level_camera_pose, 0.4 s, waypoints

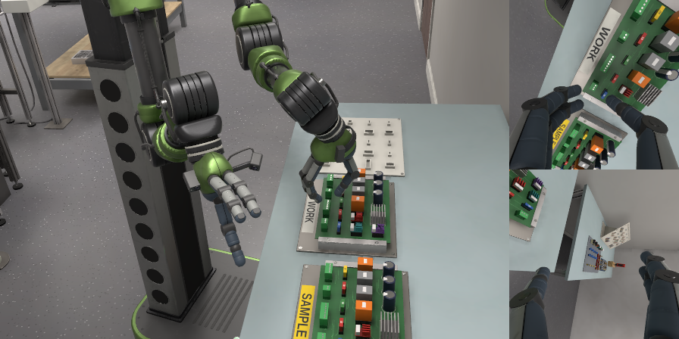R -61 529 638, 37 41 -83, 16 -91 -38, 126, tips 0 -75 146, 12 74 147, -12 74 147. L 98 674 936, -11 99 4, 97 10 23, 33, tips 0 26 145, 12 -26 147, -12 -22 146. Base. Camera 787, -4 54 84, 100 8 0
R485632409537541417516409462126t500500500i500500500m500500500 L525668484489599504597510523033t500500500i500500500m500500500 B500500500

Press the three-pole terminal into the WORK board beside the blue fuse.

R485632410537541416516409463126 L532661503493600502600507497059t500512500i500488500m500485501
